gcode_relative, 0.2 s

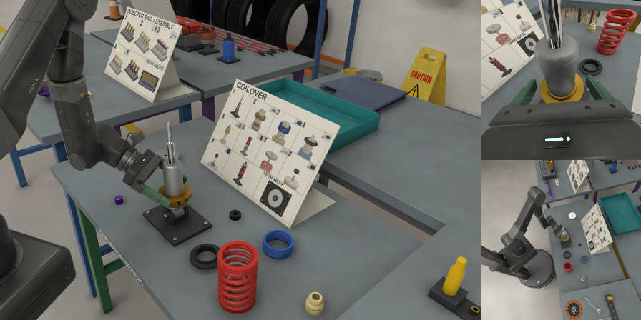R 474 -185 106, 8 -87 -49, -100 -9 0, 99. Base. Camera -266 -629 724, 80 29 -52, 35 -94 2

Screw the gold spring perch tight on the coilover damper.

G91 G1 X-0.6 Y-0.5 Z-0.9 A-0.2 B0.3 C15.1 S99.3
